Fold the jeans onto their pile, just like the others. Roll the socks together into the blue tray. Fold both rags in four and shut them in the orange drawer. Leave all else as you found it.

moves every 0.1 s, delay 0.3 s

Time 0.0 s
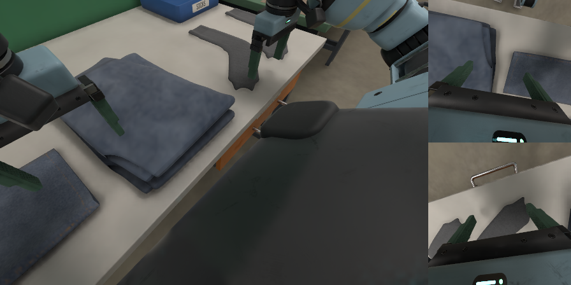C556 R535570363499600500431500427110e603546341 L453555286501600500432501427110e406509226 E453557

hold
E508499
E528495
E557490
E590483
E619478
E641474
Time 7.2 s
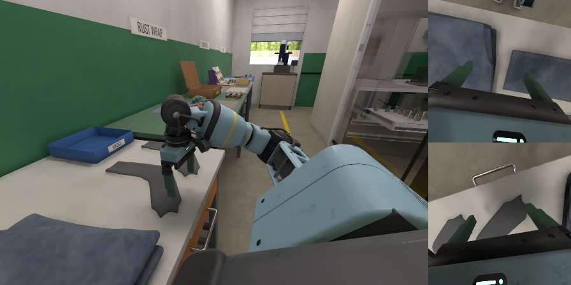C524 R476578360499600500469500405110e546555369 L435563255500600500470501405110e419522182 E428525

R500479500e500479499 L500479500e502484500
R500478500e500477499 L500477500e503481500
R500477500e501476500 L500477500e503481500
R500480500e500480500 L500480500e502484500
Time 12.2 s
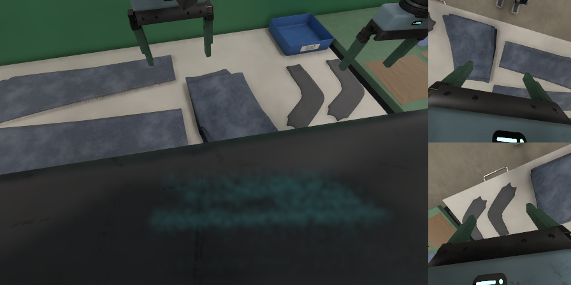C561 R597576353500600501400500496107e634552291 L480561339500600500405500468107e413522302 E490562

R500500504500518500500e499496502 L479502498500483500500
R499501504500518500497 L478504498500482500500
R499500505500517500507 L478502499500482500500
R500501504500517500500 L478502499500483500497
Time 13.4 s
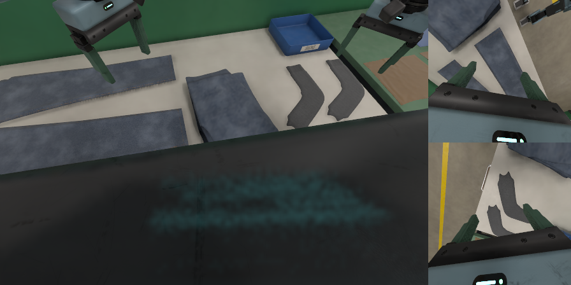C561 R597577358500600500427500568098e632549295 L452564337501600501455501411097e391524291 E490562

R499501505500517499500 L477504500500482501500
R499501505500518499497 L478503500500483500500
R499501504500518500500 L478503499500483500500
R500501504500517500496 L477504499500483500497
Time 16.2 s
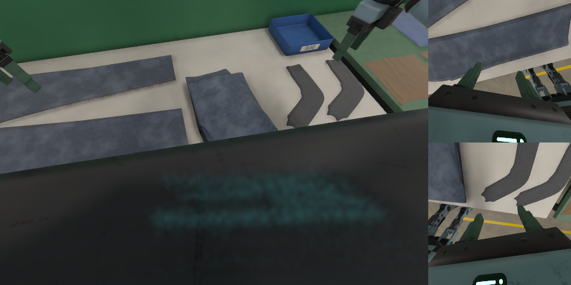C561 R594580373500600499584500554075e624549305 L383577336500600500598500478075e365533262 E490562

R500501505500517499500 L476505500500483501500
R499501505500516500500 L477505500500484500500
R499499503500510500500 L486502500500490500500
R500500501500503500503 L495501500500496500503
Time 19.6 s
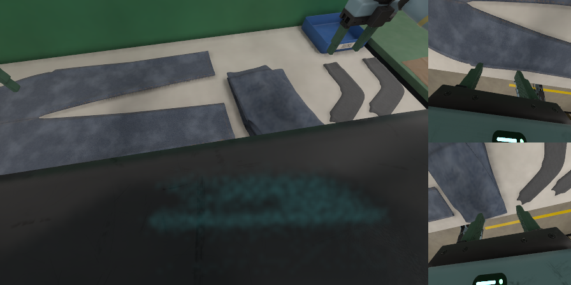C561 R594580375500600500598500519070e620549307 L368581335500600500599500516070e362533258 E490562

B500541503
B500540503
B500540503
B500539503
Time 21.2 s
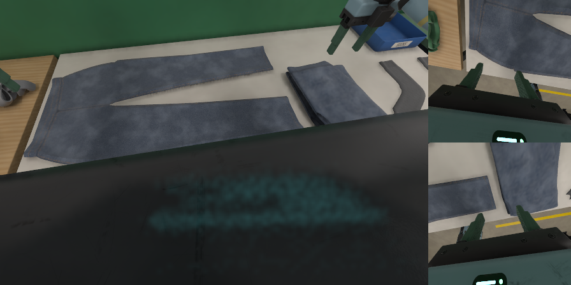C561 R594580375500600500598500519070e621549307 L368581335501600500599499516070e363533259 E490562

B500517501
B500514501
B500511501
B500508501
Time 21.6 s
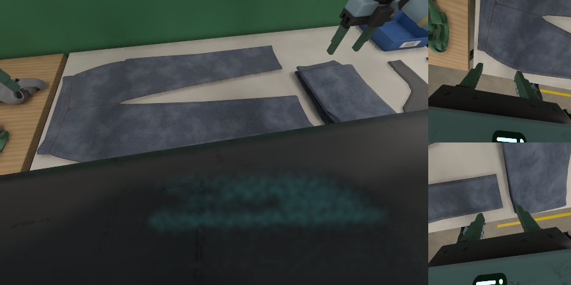C561 R594580375500600500598500519070e621549307 L368581335501600500599499516070e363533259 E490562

B500506500
hold
hold
hold
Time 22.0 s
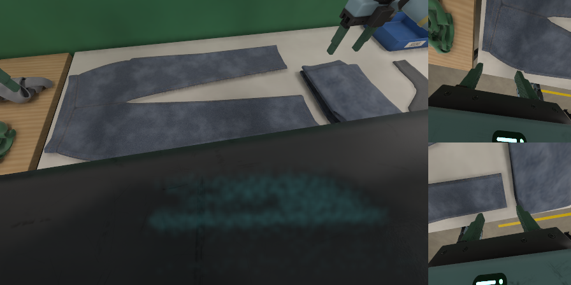C561 R594580375500600500598500519070e622549307 L368581335501600500599499516070e364533259 E490562

hold
hold
hold
E503497
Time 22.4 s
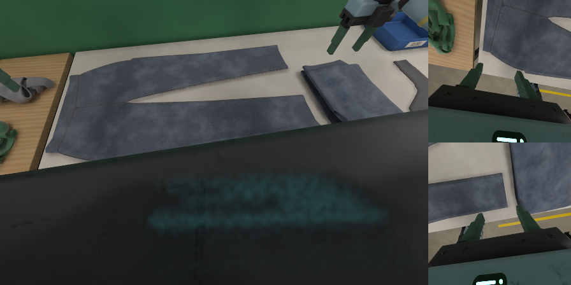C561 R594580375500600500598500519070e622549307 L368581335500600500599500516070e364533259 E490562

E521482
E548459
E571440
E575436
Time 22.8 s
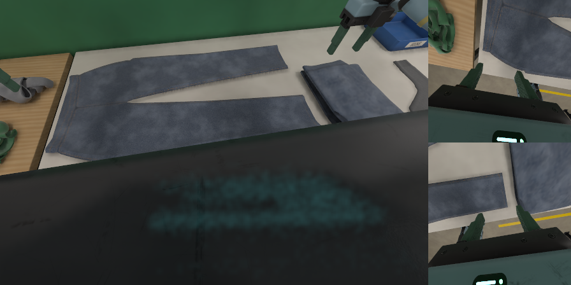C561 R595580375500600500598500518070e622549306 L368581336501600500599499515070e364533260 E490562

E556453
hold
hold
hold
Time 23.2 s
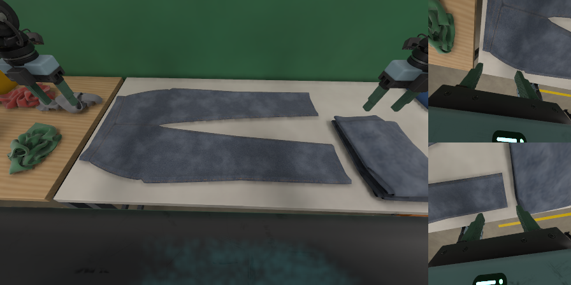C548 R628583341500600500600500491070e636552268 L399583364500600500599499488070e374536292 E506548

hold
hold
hold
hold
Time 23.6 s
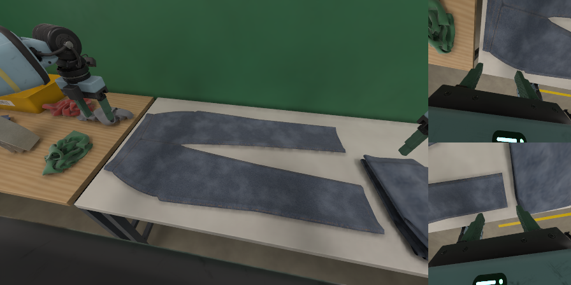C544 R635584331500600500599500484070e638553257 L408584371500600500598499481070e379537300 E510545

R500499500 L500499500
hold
R500499500e502503501 L500499500e498503501
Re503505502 L500499500e497506501
R500500500e503507502 Le497508502
Re503506502 Le497506501
Re503509503 L500499500e497509502
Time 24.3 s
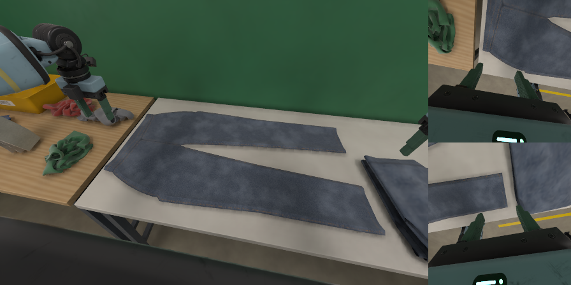C544 R634583330500600500599500484070e638553256 L408583369500600500598499481070e378537300 E510545

R500499500e503511504 Le497511503
Re503510504 Le497512503
Re503510504 Le498513503
R500499500e504507503 Le498514504
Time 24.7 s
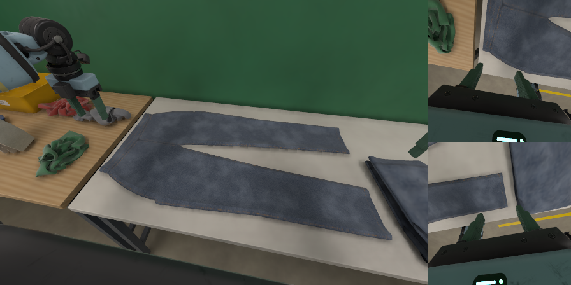C544 R634578325500600500599500484070e638552253 L407578364500600500598500481070e376536296 E510545

Re504503502 Le499514504
Re504502502 L500499500e499515505
Re504501501 Le500515505
R499501500e503503501 Le501517505
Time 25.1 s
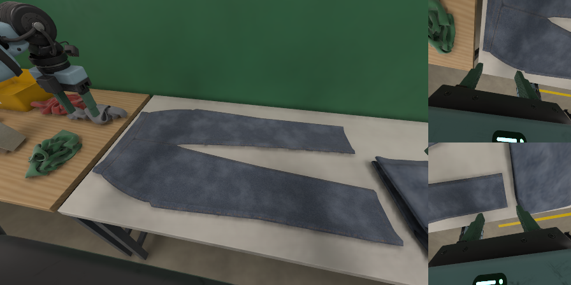C544 R633570319500600500599500484070e639548248 L406571358500600500598500481070e374535291 E510545

Re502502501 Le501516505
Re501502501 Le502515505
R501501500e501502501 Le503515506
R501500501e500501500 Le503514505
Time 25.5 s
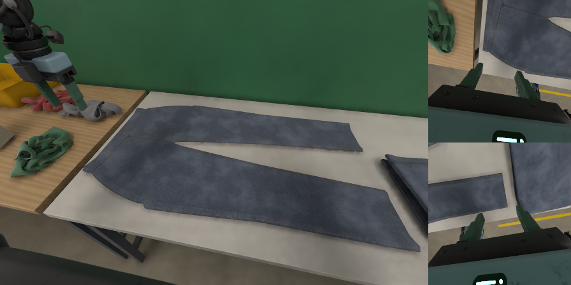C544 R631561314501600500599499484070e639539244 L405561353501600500598499481070e373532288 E510545

R500501501500500501500e499502501 L500501500e503514506
Re499501501 Le503511504
Re498500500 Le503506502
R500501500e498503501 Le503504501
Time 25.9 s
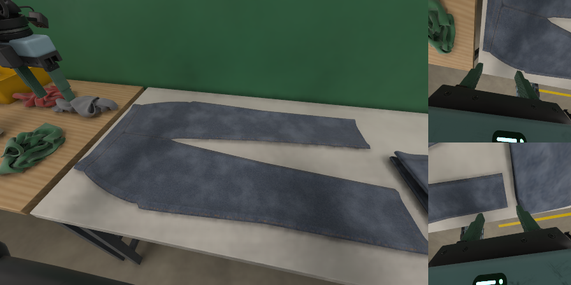C544 R631552310501600500599499484070e639530240 L404552349501600500598499481070e374529287 E510545

Re497503501 Le503502500
Re497501501 Le503501500
Re497501501 Le503501500
Re497501500 L500500501e503500499
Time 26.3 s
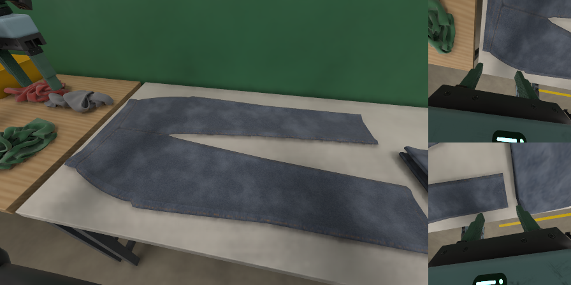C544 R630543307500600500599500484070e637523238 L404543346501600500598499481070e375522284 E510545

Re497501500 Le503501499
R500501501e498501501 Le502501499
Re498501501 Le502501499
Re498501500 Le502501499
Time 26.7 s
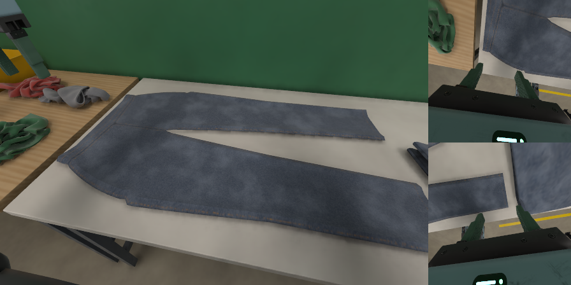C544 R630536305500600500599500484070e636516236 L404537345501600500598499481070e376516282 E510545

hold
Re499501500 L500501500e501500499
R501501500 Le501500499
L500501500
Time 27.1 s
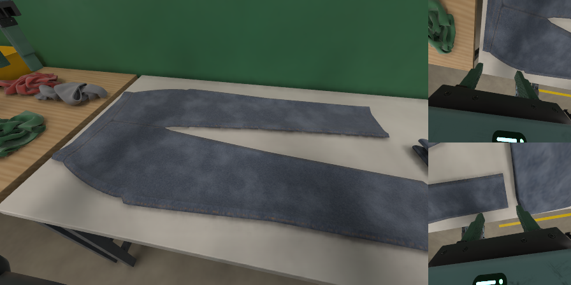C544 R630533304500600500599500484070e635513235 L403533344501600500598499481070e376513281 E510545

hold
hold
hold
B502500500
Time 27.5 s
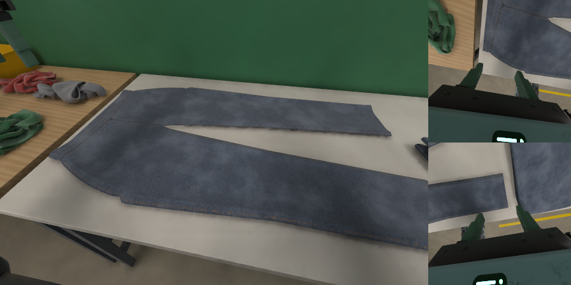C544 R630531304500600500599500484070e634512235 L403532343501600500598499481070e376511281 E510545

B511500500
B527500500
B542500500
B552500500
B554500500
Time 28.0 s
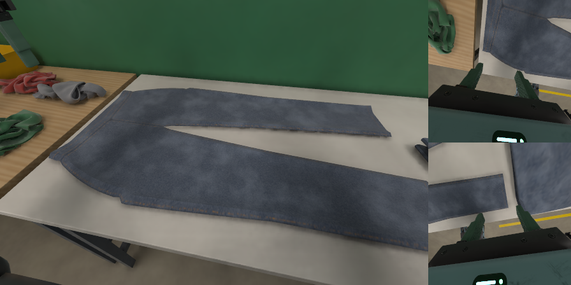C544 R630531304500600500599500484070e635512238 L403531344501600500598499481070e377511284 E510545

B550500500
B540500500
B525500500
hold
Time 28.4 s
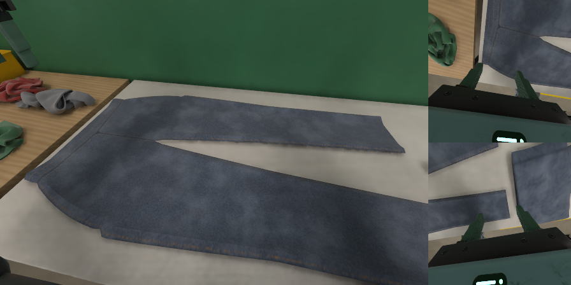C544 R630532304500600500599500484070e635512237 L403532343501600500598499481070e377511283 E510545

hold
hold
hold
R500502503
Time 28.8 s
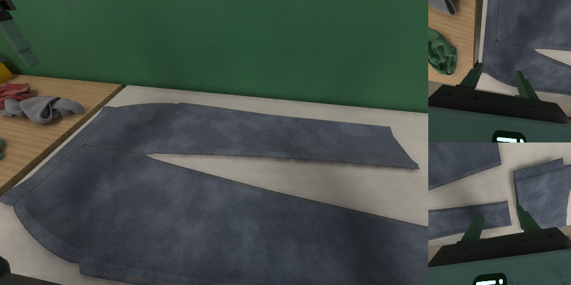C544 R630532304500600499599500484070e634512234 L403532343501600499598499481070e376511280 E510545

hold
hold
hold
hold
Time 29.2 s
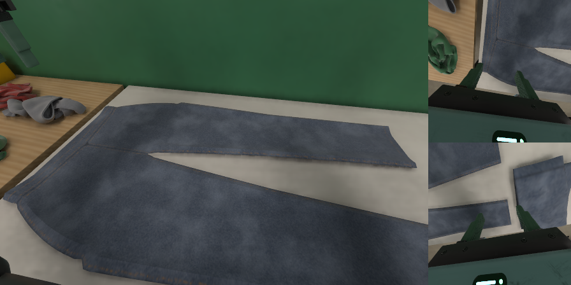C544 R630532304500600500599500484070e634512235 L403532343501600500598499481070e376511280 E510545

R502510513503500499503 L500510511502500500503
R504520524506500499497 L499520520505500499496
R505525530507500499500 L499525525506500499500
R505524530508500499500 L499524525506500499497
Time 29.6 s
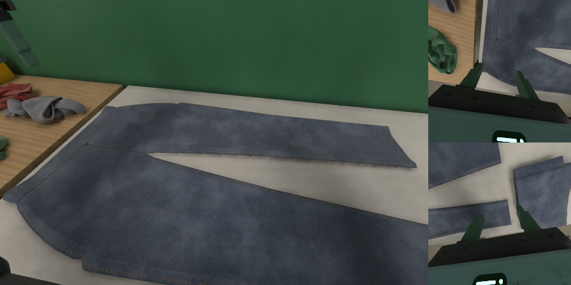C544 R630532304500600500599500484070e634513236 L403532344501600500598499481071e377512281 E510545

R505524530508501498500 L500524524506500499500
R505524529508501498496 L499524524506500499500
R505524529508500499500 L499524524506500499500
R505524529508500499500 L499524524507500499497
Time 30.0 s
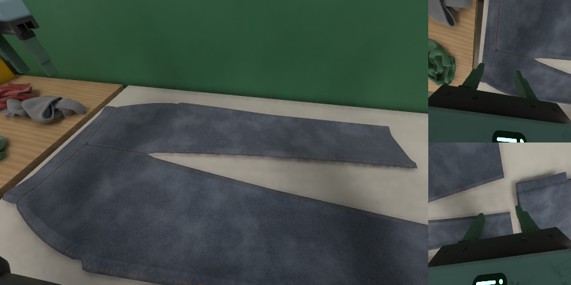C544 R632542317502599511599500484067e634516240 L403542354502600508598500481064e377516283 E510545

R505524529508500499500 L500523524507500499507
R505523529508500498496e497505511 L499523524506500499500
R505523530508500498500 L499523525506500498500
R505523529508501499500 L499524524506500498496
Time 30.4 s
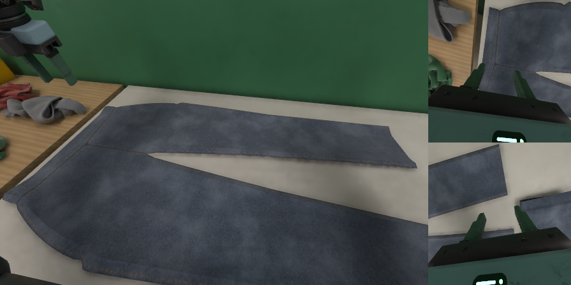C544 R634552330504598521599500483063e634521244 L403553365503598517598500481061e377520286 E510545

R505524529507501499500 L499524524506500499500e504506505
R506523529508500498497 L500523524506500499500
R505523529508500498500 L500523524507500499500
R505523529508500499500 L499524524507500499496
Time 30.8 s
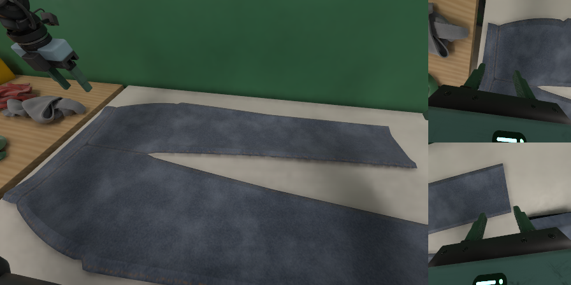C544 R636562343505595532599500483059e632524249 L402563375506597525598499481057e379524289 E510545

R505523529508500499500 L499523524506499499500
R505523529508500498496 L500523524506499499500
R505523529508501498500 L500523524506500499500
R505523529508501498500 L499523524506500499497
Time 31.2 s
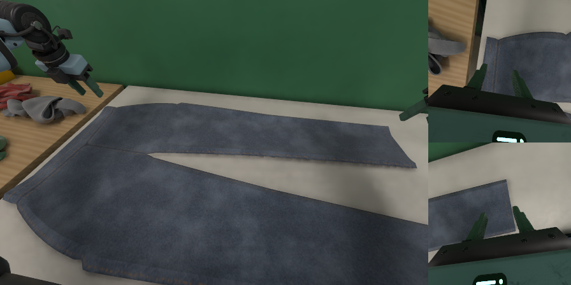C544 R638572355507590542599500483056e629529256 L402573386507594534598500482053e382528293 E510545

R505523529507500498500 L499523524506500499507
R505521527507500499500 L499522522506500499500
R503513517505500499500 L499514514
R502504506502500499503 L500504505502500500500
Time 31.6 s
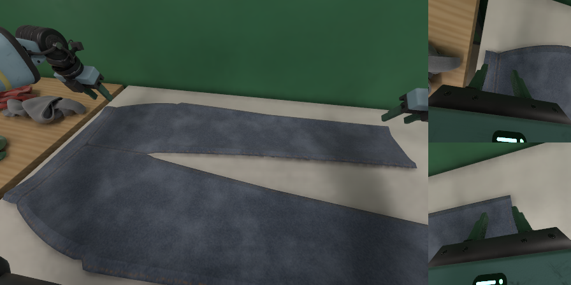C544 R640582368510585552598500482052e623536264 L402583396508591542598500482050e387534298 E510545

hold
R499500500500500500495
hold
R500500500
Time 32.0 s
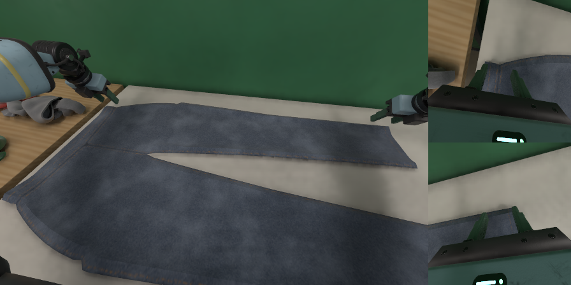C544 R641587374510582556598500483055e621539267 L401587401508588546598500482050e389536300 E510545

hold
hold
hold
R499507502 L501507502
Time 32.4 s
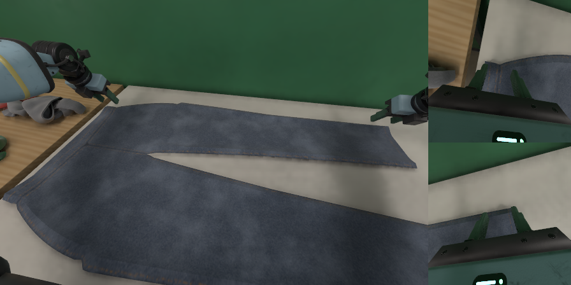C544 R641587374510582556598500483050e621539267 L401587401508588546598500482050e389536299 E510545

R498514503 L502514503
R497516503 L503516504
R499513502 L502513503
R500511501 L501511501
